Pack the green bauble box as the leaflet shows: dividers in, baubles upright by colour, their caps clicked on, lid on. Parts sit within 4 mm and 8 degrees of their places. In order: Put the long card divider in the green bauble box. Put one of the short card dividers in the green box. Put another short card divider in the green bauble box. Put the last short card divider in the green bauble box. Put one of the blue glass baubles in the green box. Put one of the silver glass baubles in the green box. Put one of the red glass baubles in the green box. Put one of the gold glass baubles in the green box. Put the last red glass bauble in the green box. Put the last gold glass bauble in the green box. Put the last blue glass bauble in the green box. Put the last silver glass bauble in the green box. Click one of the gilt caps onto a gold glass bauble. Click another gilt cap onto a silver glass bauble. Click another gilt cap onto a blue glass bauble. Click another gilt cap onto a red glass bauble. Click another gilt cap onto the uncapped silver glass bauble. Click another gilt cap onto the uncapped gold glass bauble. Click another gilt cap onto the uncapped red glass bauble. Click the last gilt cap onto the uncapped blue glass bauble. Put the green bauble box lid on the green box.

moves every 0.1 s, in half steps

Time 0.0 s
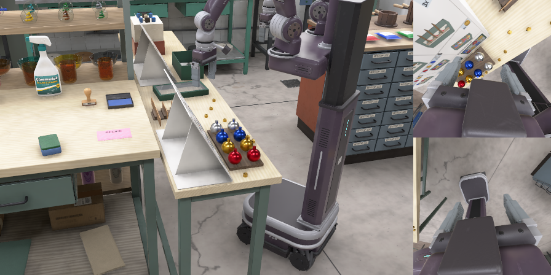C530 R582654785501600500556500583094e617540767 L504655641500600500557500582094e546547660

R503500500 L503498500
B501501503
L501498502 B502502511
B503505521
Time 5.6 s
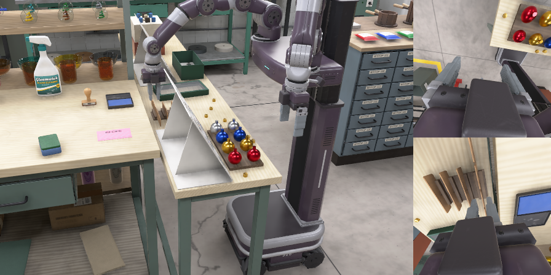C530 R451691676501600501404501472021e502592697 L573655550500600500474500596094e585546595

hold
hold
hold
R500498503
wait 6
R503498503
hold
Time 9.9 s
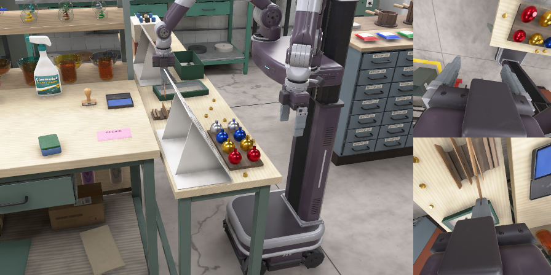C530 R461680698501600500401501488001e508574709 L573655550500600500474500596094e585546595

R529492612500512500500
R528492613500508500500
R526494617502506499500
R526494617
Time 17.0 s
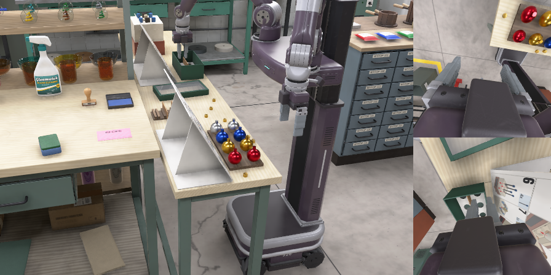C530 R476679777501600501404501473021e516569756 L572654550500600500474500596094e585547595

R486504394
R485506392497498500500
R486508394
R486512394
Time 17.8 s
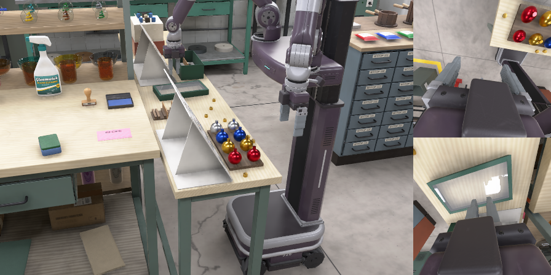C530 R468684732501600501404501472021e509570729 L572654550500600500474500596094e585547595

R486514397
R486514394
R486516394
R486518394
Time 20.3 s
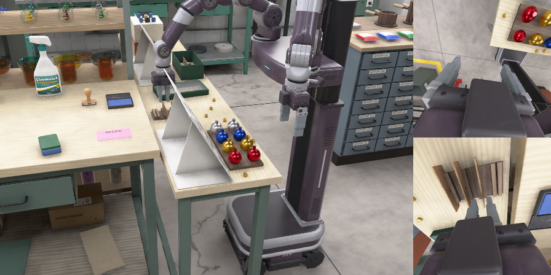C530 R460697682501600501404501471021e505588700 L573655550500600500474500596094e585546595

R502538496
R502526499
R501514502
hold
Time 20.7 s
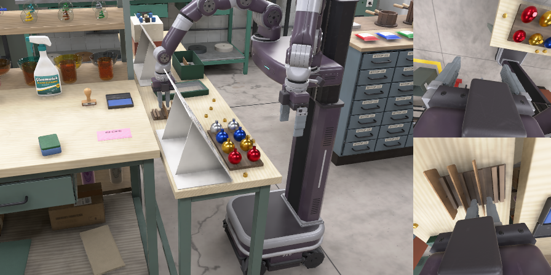C530 R461702681501600501404501471021e504593699 L573655550500600500474500596094e585546595

hold
R501498502500500500478
hold
hold
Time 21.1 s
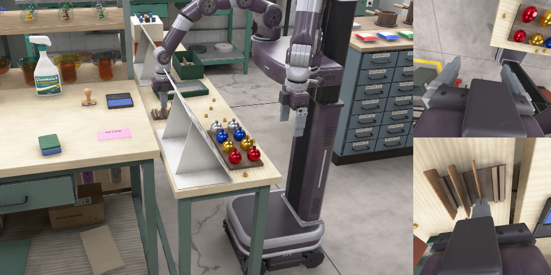C530 R461702681501600501404501471001e504593699 L573655550500600500474500596094e585546595

hold
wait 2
R503482503
R501462502
R501444502
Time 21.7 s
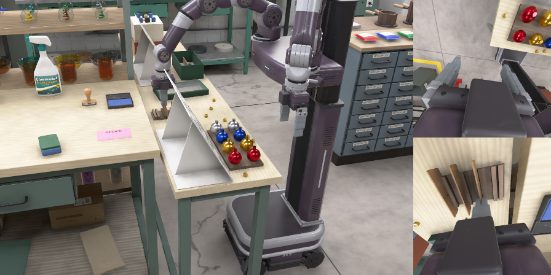C530 R460699681501600501404501471001e504590699 L572655550500600500474500596094e585546595

R504432507500502500500
R507430533500508500500
R512438561500516500500
R517460588499522498500
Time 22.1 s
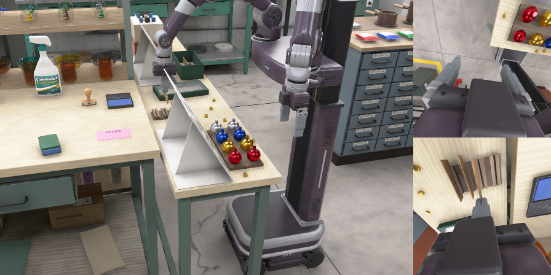C530 R462685687500600501403500477001e508577704 L573655550500600500474500596094e585546595

R521484605500526497500
R522494613502528499500
R522496613502530499500
R521496611502530499500
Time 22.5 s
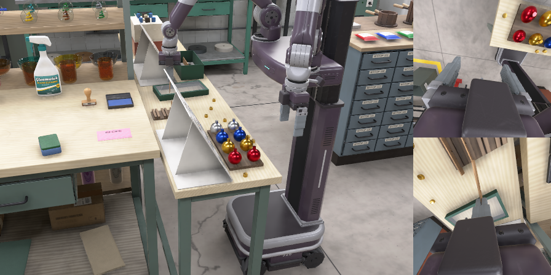C530 R466682710501600500400501497001e509570717 L572655550500600500474500596094e585547595

R521494611503528500500
R523494614503528500500
R525496613500528500500
R523496614500530500500
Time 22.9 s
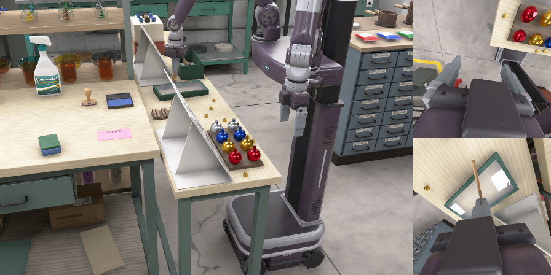C530 R471681733500600500402500518001e512567731 L573655550500600500474500596094e585547595

R522496613502530499500
R522496613502530499500
R522496613503528500500
R523496611503528500500
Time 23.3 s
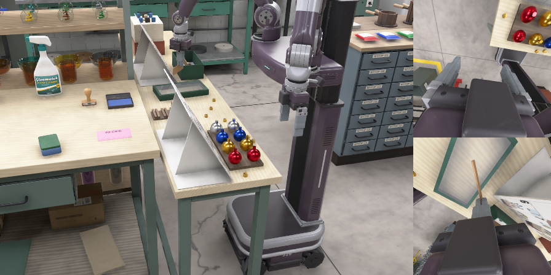C530 R476681756500600499408500539001e514566745 L572654550500600500474500596094e585547595

R523498611502530499500
R522498613502530499500
R522500613503530500500
R520498614503532500500
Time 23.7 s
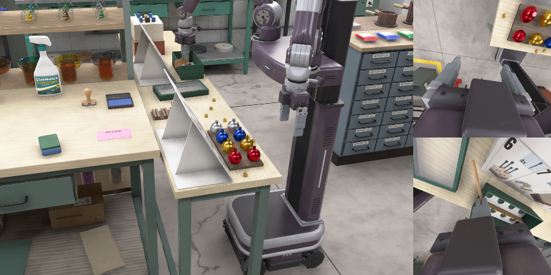C530 R480680780500600499419500558001e518568758 L572654550500600500474500596094e585547595

R522498613502532499500
R521500611503532500500
R520500607503532500500
R515498589503526500500
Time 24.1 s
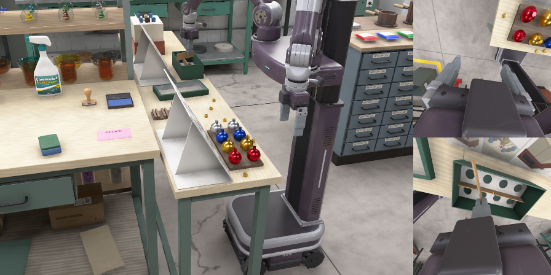C530 R485680803500600500435500576001e521573771 L572654550500600500474500596094e585547595

R513500568502520499500
R509500545502514499500
R505498525503508500500
R503498510
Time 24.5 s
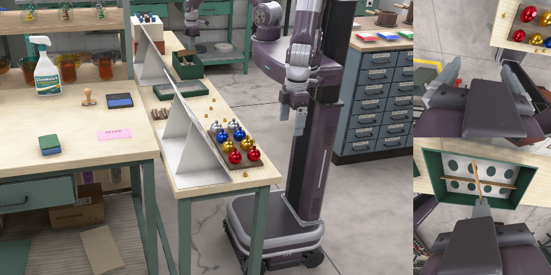C530 R487680813501600500443500582001e523577776 L572654550500600500474500596094e585547595

hold
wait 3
R502500499
hold
R502498499
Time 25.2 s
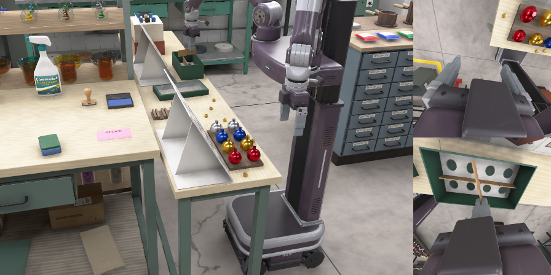C530 R487680813501600501443500582001e523577776 L572654550500600500474500596094e585547595

R502498499
R502498499
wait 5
R504518499498504501500
R507538499498510501500
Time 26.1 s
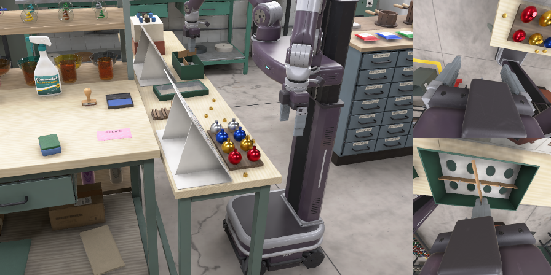C530 R487683813501600500445500584001e523577776 L573654550500600500474500596094e585547595

R507538496500522500500
R506530495500534500500
R506526492500538500500
R506528492501534502500
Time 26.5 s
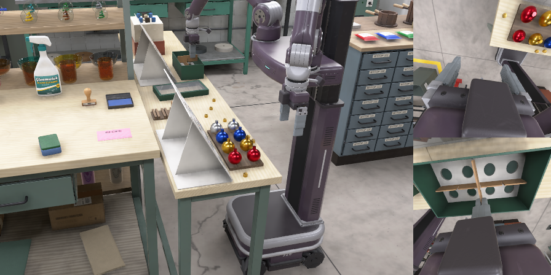C530 R488690812501600500467500594001e522582777 L572654550500600500474500596094e585547595

R503532495501520502500
R503536497
R501536502
R501532502
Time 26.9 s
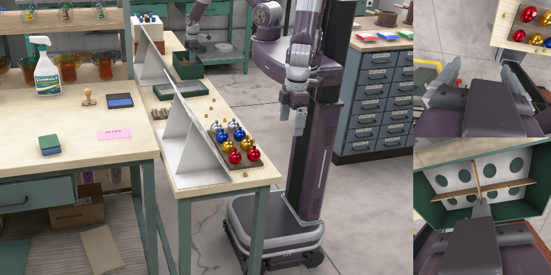C530 R488698812501600500472500596001e520588779 L572654550500600500474500596094e585547595

R502524499
R502514499
hold
hold
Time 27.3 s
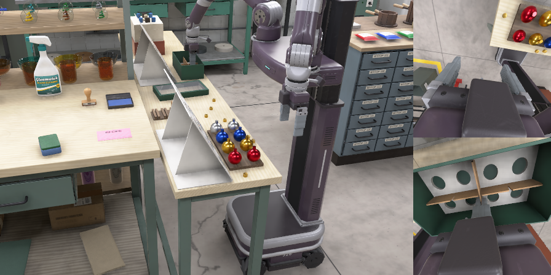C530 R488701811501600501472500596001e520590779 L573654550500600500474500596094e585547595

hold
hold
R501498502500500500511
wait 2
R502498499
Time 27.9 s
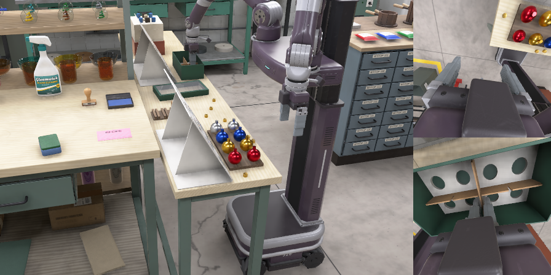C530 R488701812501600501472500596012e520591779 L572654550500600500474500596094e585547595

hold
hold
hold
R502478499
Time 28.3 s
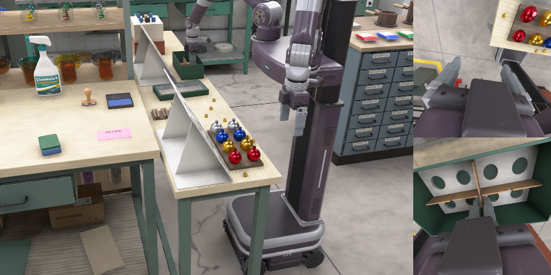C530 R488701811501600501472500596012e520590779 L572654550500600500474500596094e585547595

R502454499
R502430499
R500416494500498500510
R498420470499490498500
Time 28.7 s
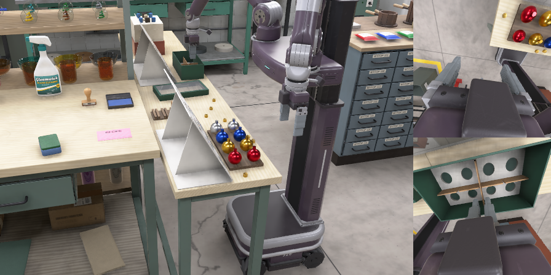C530 R488688811500600501472499596022e522580776 L572654550500600500474500596094e585547595

R493436443499480498500
R490464417499470498500
R488488403499464498500
R487500395499462498500
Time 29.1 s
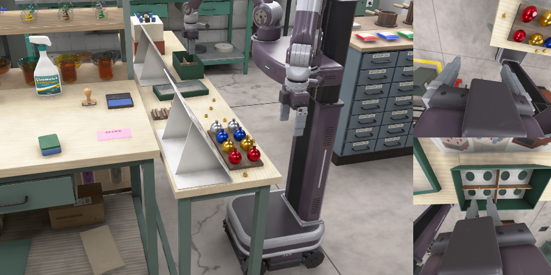C530 R486679795501600501453499588022e522569766 L573654550500600500474500596094e585547595

R487500395497464500500
R487500395497462500500
R487502395498462501500
R487504395498462501500
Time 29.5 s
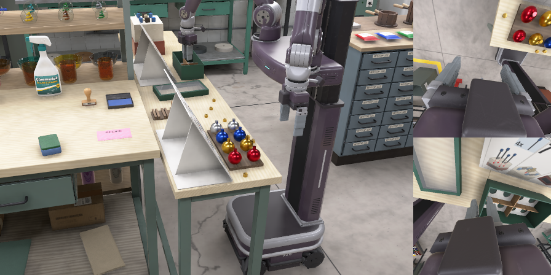C530 R482680773501600501431499572022e519565754 L572654550500600500474500596094e585547595

R489504397497462500500
R489508397499464498500
R489512397499464498500
R486514397497462500500
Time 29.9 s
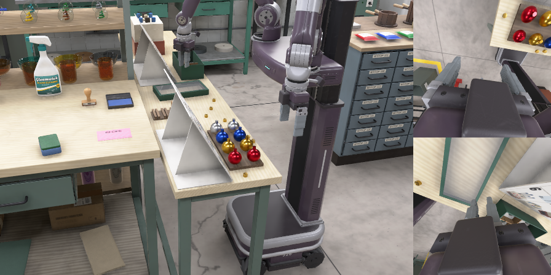C530 R479681751501600502414500551022e515565741 L572654550500600500474500596094e585547595

R486514397497462500500
R487514395498462501500
R487516395498462501500
R489518397497462500500
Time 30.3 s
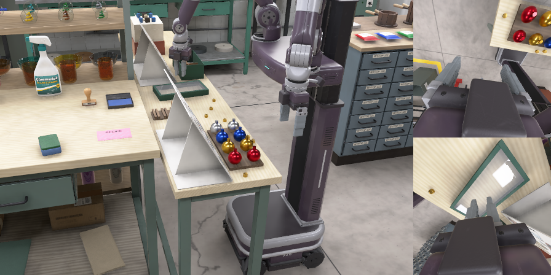C530 R476685729501600502403500524022e512568727 L572654550500600500474500596094e585547595

R489516397497462500500
R486516397496464501500
R486516397496464501500
R489516397497462500500
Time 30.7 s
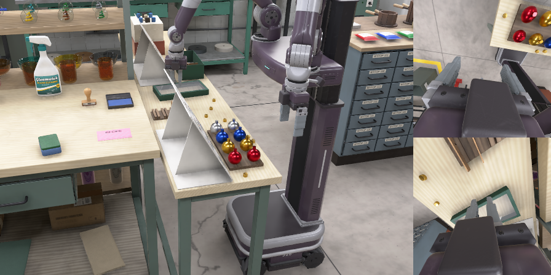C530 R472688706501600501400501497022e510573714 L572655550500600500474500596094e585546595

R488516403498464501500
R491514418498470501500
R494510440497478500500
R496504461497486500500
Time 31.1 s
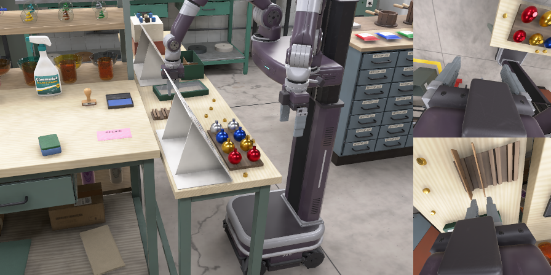C530 R470691689501600501403501475022e509578703 L572655550500600500474500596094e585546595

R497502481498492501500
R499500493498496501500
hold
hold
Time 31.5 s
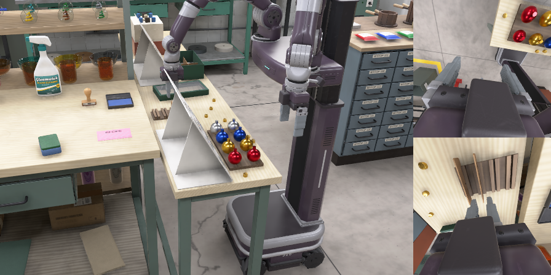C530 R469692686501600501404501472022e509579701 L573655550500600500474500596094e585546595

R501500502
hold
hold
R501498504
hold
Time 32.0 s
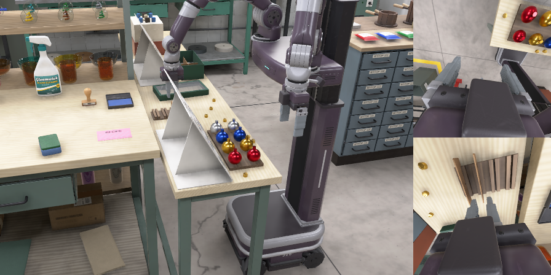C530 R469692686501600501404501472022e509579702 L573655550500600500474500596094e585547595

hold
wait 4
R503520495
R507540486
R505544488
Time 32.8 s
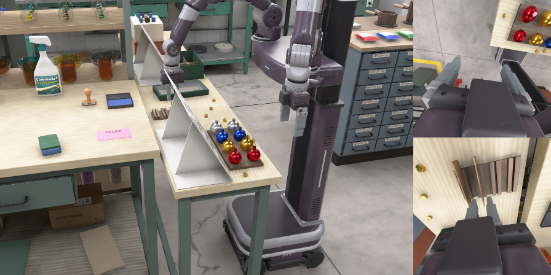C530 R470696685501600501404501472022e508583700 L573655550500600500474500596094e585547595

R503540495
R502526499
R503514500
hold
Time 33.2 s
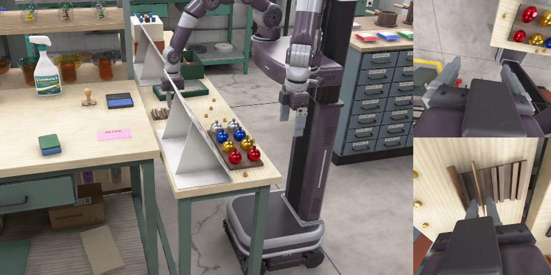C530 R470703683501600501404501472022e507588699 L572655550500600500474500596094e585546595

R503500503
R503498503500500500478
hold
hold
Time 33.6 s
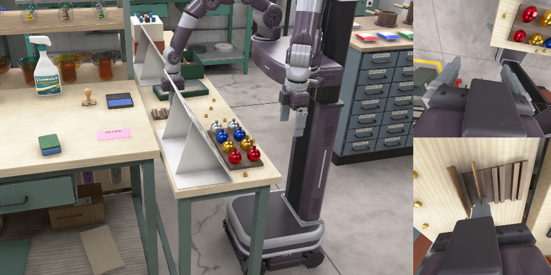C530 R470703684501600501404501472001e507588699 L573655550500600500474500596094e585546595

hold
hold
hold
R501482502
R501464502
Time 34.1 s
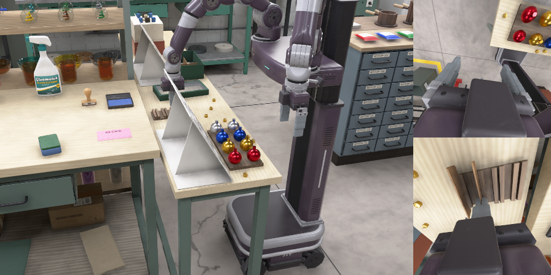C530 R470702684501600501404501472001e507587699 L572655550500600500474500596094e585546595

R501444502
R502432509
R503430531500508500500
R504438560500514500500
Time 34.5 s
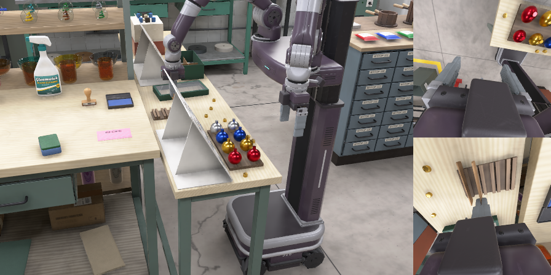C530 R471688686500600501404500474001e510576702 L573655550500600500474500596094e585546595

R506460587499520498500
R510484604499524498500
R509494613502528499500
R509496613503528500500
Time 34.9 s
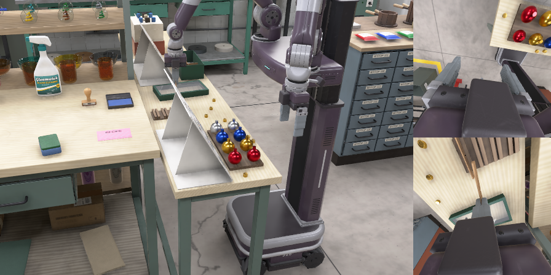C530 R472683706501600500400501491001e512569715 L573655550500600500474500596094e585547595

R509494610503526500500
R511494612502526499500
R511496612502526499500
R510496614501528502500
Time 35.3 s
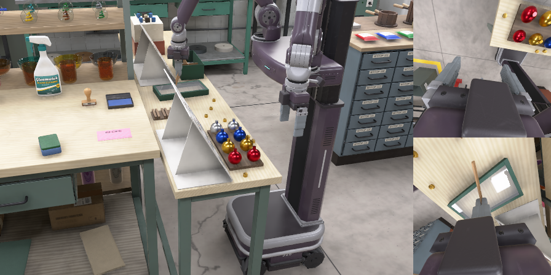C530 R475682729501600500401501510001e513566729 L573655550500600500474500596094e585547595

R509496613503528500500
R511496612502526499500
R511496612502526499500
R509496613503528500500
